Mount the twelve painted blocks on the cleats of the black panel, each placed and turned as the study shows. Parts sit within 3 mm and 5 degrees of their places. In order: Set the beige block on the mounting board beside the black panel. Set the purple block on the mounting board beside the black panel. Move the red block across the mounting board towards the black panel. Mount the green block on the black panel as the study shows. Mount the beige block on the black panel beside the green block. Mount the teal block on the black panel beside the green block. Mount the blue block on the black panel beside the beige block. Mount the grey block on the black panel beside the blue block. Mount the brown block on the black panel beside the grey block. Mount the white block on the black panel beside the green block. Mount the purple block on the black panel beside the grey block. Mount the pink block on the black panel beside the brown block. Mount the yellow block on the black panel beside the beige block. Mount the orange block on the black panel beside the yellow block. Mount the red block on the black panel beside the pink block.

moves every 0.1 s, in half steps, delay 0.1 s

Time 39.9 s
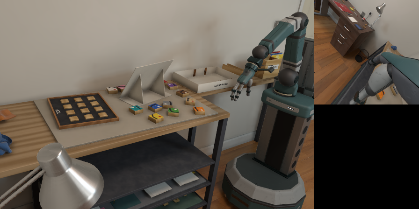C525 R616638602500600500424500435096t515488623i521606624m504606625e697551677

hold
Rm500498500
Ri498500500m500481499
Ri496500500m500456485
Ri495500500m501446462
Rm502460457
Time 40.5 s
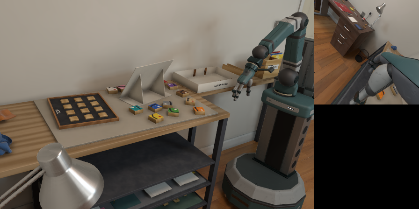C525 R616638602500600500424500435091t515488623i519605624m504582622e697551677

Ri498500500m502484470
Rm501496488
Rm500499494
Rm500500495
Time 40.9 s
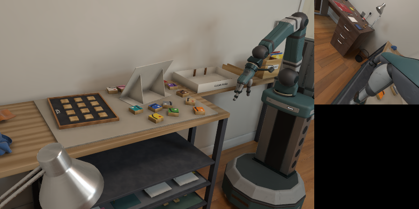C525 R616638602500600500424500435072t515488623i516605624m506544579e697551677

B500500505
B500500519
B500500537
R502500499 B500500553
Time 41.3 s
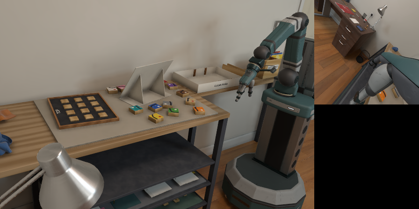C525 R620639599500600500426500433072t515488623i515606624m506544574e698551677

R502500499 B500500561
B500500563
B500500558
B500500549
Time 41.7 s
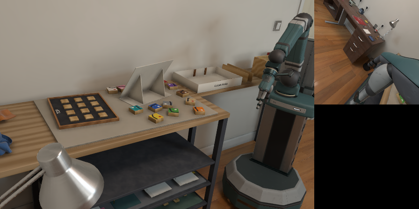C525 R639639582500600500440500420072t515488623i515606624m506544574e702551673

B500500533
B500500515
R498500501 B505500509
B515500518
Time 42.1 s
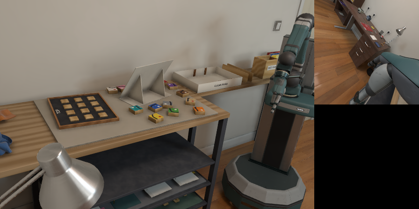C525 R649638576500600500446500416072t515488623i515606624m506544574e704551671

B528501534
R500502496 B538502548
B547502559
R502500499 B553503566
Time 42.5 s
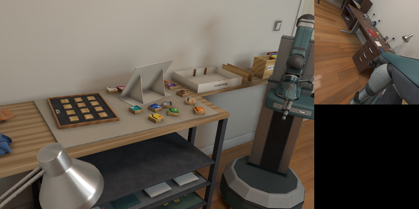C525 R657638557500600500456500410072t515488623i515606624m506544574e701551660

B556504571
B556504572
B554503568
B550503562
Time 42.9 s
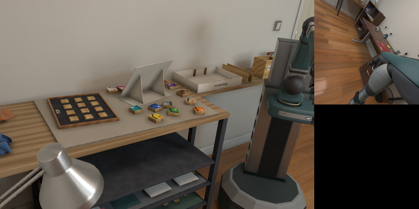C525 R677638525500600500477500403072t515488623i515606624m506544574e699551636

B543502555
B534502543
B523501529
R499498503 B512501514
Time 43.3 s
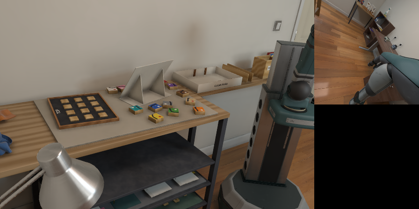C525 R696639505500600500492500400072t515488623i515606624m506544574e700551616

R496498502 B505501500
B507500490
B514500480
B522500471
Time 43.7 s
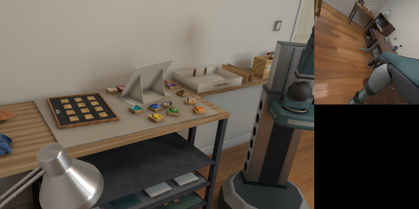C525 R694638502500600500491500400072t515488623i515606624m506544574e700551612

B529500462
B536499452
R499502498 B542498443
R497502499 B547498437
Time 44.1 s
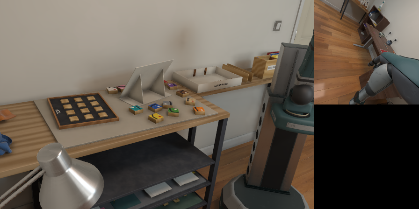C525 R676638490500600500479500402072t515488623i515606624m506544574e696551601

B551497433
B555496427
R497500499 B559496423
B562495421
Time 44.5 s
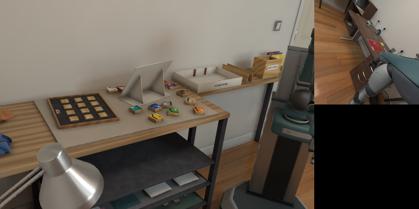C525 R641638476500600500460500408072t515488623i515606624m506544574e684551582

B564495418
B564495417
B564495418
B563494418
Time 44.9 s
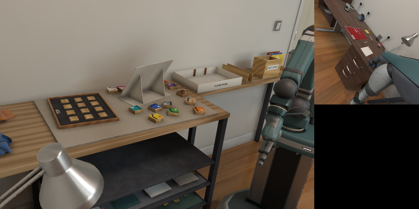C525 R602639470500600500441500419072t515488623i515606624m506544574e664551561

B562495422
B560495427
B556496430
B552496434
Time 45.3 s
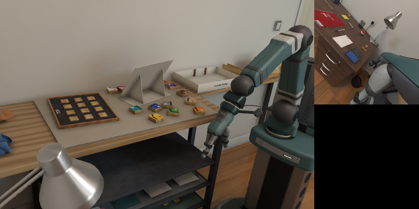C525 R553638473500600500422500438072t515488623i515606624m506544574e640551546

B548496441
B543497448
R500500500 B536497456
B530498463
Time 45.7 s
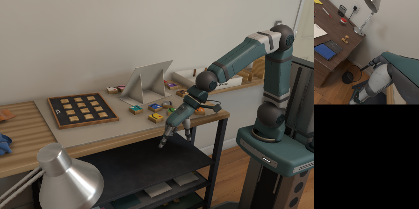C525 R522639483500600500412500453072t515488623i515606624m506544574e619551539

B523498472
B517498482
R503498501 B509499489
R504498498 B503499494
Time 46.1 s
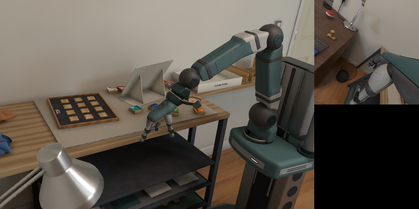C525 R508639489500600500408500460072t515488623i515606624m506544574e608551537

B500499487
R501500502 B500499472
R497502504 B500499457
B500499445
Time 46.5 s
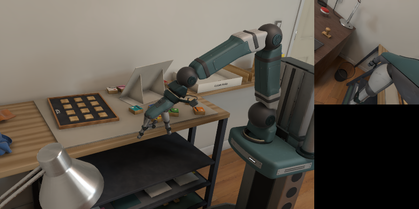C525 R505639495500600500407500465072t515488623i515606624m506544574e607551538

B500499436
R498500501 B499499430
R499500503 B499499428
B500499427
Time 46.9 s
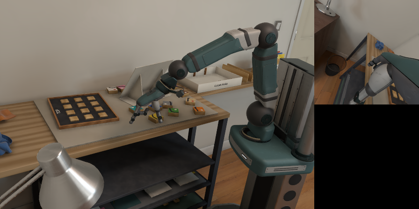C525 R497639521500600500401500483072t515488623i515606624m506544574e605551543

B500499430
B499499437
B499499446
B499499457
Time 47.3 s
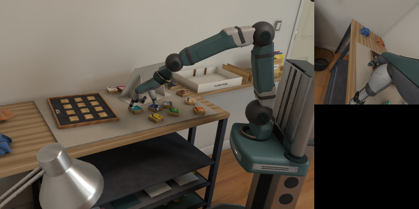C525 R495639550500600500400500504072t515488623i515606624m506544574e605551549

R499500498 B500498471
B500498486
R499500498
hold
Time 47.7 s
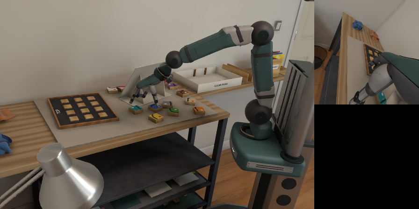C525 R495639560500600500401500511072t515488623i515606624m506544574e605551552

hold
hold
R510500515503500501500t500502501i500498501 B500500500
R523500533507498501500t500512501i500489501
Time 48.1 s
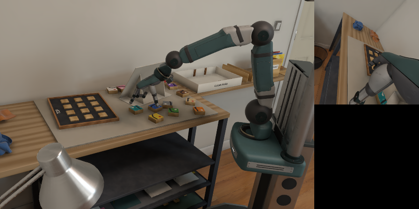C525 R495639560500600500401500511072t515488623i515605624m506544574e605551552

R541504557513498502500t500512501i500488501
R556508581518498504500t500512501i500487500
R567516596523498504500t500507499i500495500
R568524602524498503500t500505498i500495500
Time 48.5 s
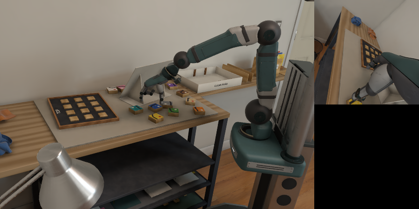C525 R505640574498599510400497509050t515502625i516590625m506544574e611550553

R570528605525500500500t500502500i500491500
R571528607525502500500t500502500i500498500
R571526607526502497500
R571526607527504494500
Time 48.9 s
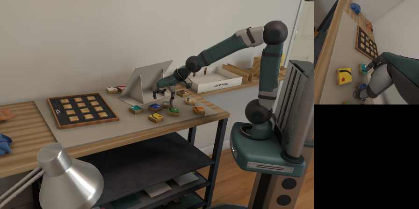C525 R519646596497596528401494509044t515505625i516585625m506544574e618550552

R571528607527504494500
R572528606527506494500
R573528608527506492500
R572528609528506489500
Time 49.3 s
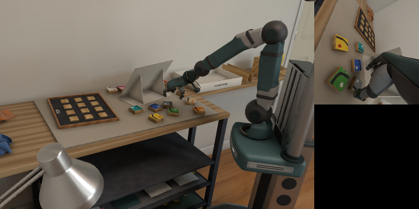C525 R533651618502589546401496511044t515506624i516587625m506544574e618550553

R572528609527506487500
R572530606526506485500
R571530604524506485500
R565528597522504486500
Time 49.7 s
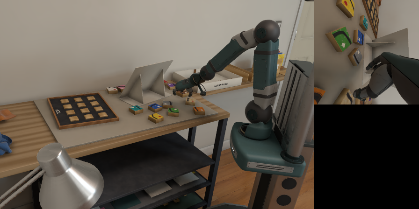C525 R548657641511578561401503515044t515506624i516587625m506544574e613550559

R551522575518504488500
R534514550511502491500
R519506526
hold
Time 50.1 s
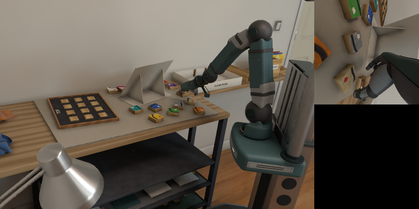C525 R557661654518570569402508517044t515506624i516587625m506544574e609552568

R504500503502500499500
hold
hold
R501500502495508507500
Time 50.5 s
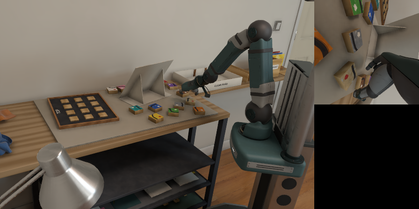C525 R558661655518570569402509517044t515506624i516587625m506544574e609552568

R503498501488516516500
R504496500481530527500
R504494500473542538500
R505496502468548545500
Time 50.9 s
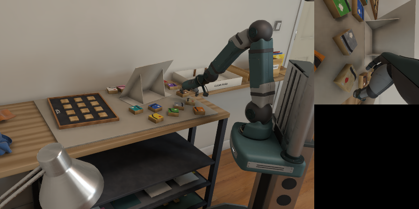C525 R558661655518580558406497533044t515506624i516587625m506544574e609552568

R508496502467552548500
R510496501465554549500
R510496501467556548500
R512498500468556550500
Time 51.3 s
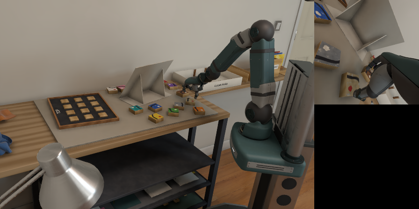C525 R559660654506594534426481565044t515506624i516587625m506544574e611552567

R513498499470556549500
R512500498470556549500
R512500498470556549500
R512502498472552545500
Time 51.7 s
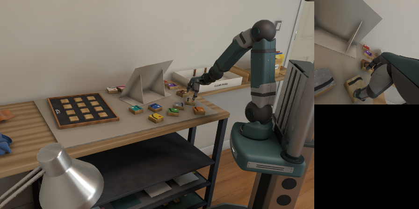C525 R561660653480597514468480593044t515506624i516587625m506544574e612552567

R512502498475548541500
R509502500482538533500
R506500499488524520500
R504500498494512510500
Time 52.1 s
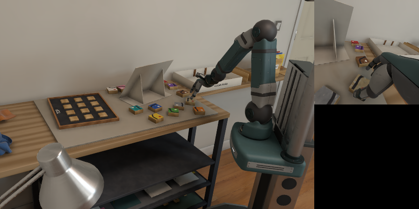C525 R562660652455589508506494600044t515506624i516587625m506544574e613551566

hold
hold
hold
R501516502501502502500
R502532504500504504500
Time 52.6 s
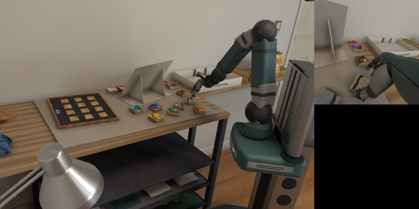C525 R562660652451587508511498599044t515506624i516587625m506544574e613551566

R501538502
R500534500t500504500i500494500
R500526500
R500518500t500504500i500495500
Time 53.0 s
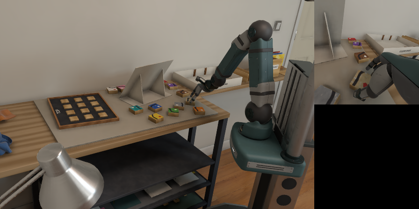C525 R562667652450586509513498599043t515507624i516585625m506544574e610553572

Rt500504500i500495500
R500502500i500495500
Rt500504500i500495500
Rt500501500i500498500
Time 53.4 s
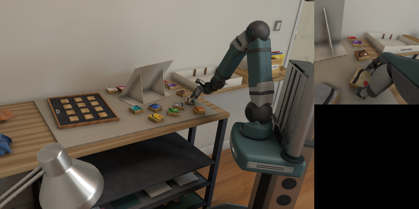C525 R562670652450586509513498599035t515511625i516579625m506544574e609554575

Rt500506500i500495500m500500498
Rt500510499i500491499m500500497
R500498500m500500497
R500484500t501512499i501488499m500500497
R496466497i501488498m500500497
R482456485501494502500m500500497
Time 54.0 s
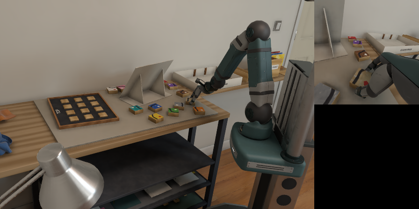C525 R562668652450586509513498599033t515513624i515578625m506544570e610553573

R463458470500488500500m500500497
R438474450500480500500
R418492434500474500500t500512499m500500497
R406500424500470500500
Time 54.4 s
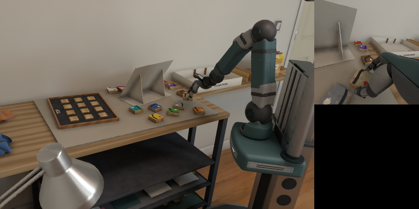C525 R555660646449586505505497600033t515512625i515577625m506544567e612551565

R402500422498470501500m500500497
R401500420498470501500
R399502416498468501500
R399500416500468500500
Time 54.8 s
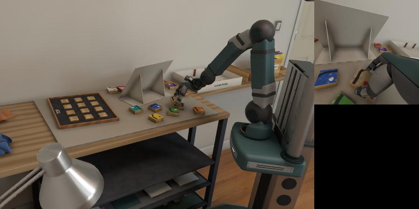C525 R538660632449586495486497599033t515512625i515577625m506544564e609551563

R399500416500470500500
R399500416498472501500
R399500416498472501500
R401500415498472501500
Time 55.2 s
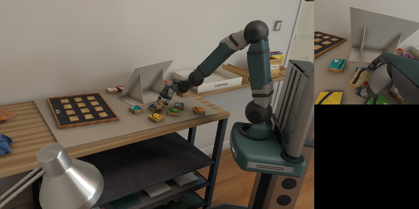C525 R515660613453586482462498592033t515512625i515577625m506544563e603552563

R401502415498474501500
R401508415498476501500
R404518418498476501500
R418532431501480502500
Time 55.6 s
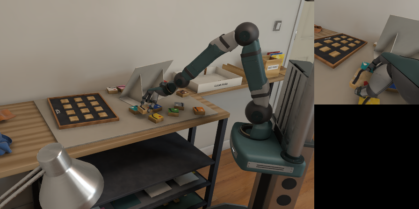C525 R494661595457586473445499583033t515512625i515577625m506544563e592555563

R439542447501486502500
R466536468
R488526486498498501500t499509499i501492499m500501500
R497512495t500503500i501497500
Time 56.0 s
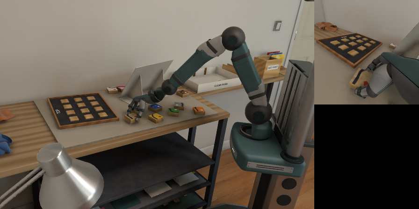C525 R481668584460586469436498577033t515512625i515577625m506544563e581561563

Rt500499500i500501500m500499500
Rt501497500i500503500m500499500
Rt500495500i499505500
Rt500492500i500509500m500500505
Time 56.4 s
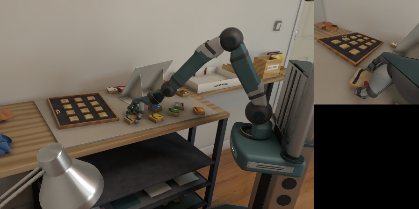C525 R481670584460586469436498577036t515510624i515579625m506544563e579561563

Rt500496500i500507500m500499507
Rt500499500m500500508
Rm500500506
Rt500501500
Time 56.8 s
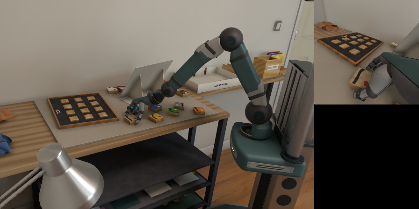C525 R481670584460586469436498577045t515505625i515587625m506543570e579561563

Rm500500502
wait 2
R502500499499500503500
R504498498500502504500t500504500i500495500
hold
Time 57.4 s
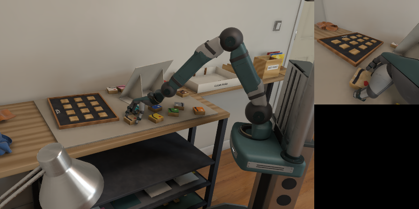C525 R481670584460586469436498577045t515506625i515588625m506543574e579561563

Rt500504500i500495500
Rt500503500i500495500
Rt500503500i500495500
Rt500503500i500495500
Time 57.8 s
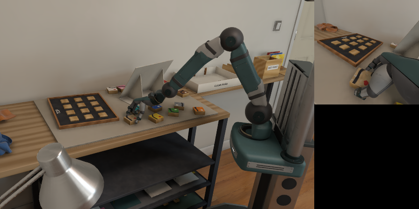C525 R481670584458585469437497577037t515510625i515581625m506543574e580561563

Rt500503500i500499500
Ri501497500
Rt501506499i501493499m500500498
Rt501510499i501489499m500500497
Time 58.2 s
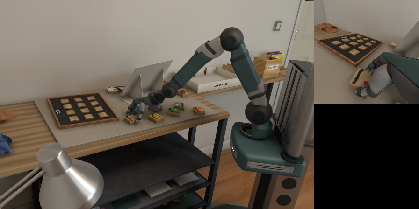C525 R481670584458585469437497577034t515512625i515579625m506543574e580561563

Rm500500497
Rt501511499i501488499m500500497
Rm500500497
Rm500500497
Rm500500497
R500498500
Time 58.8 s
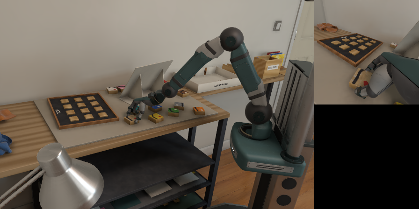C525 R481670584458585469437497577033t515512624i515577626m506543568e580561563

R500486500m500500497
R500474500
R498476501499500498500
R498488501m500501498
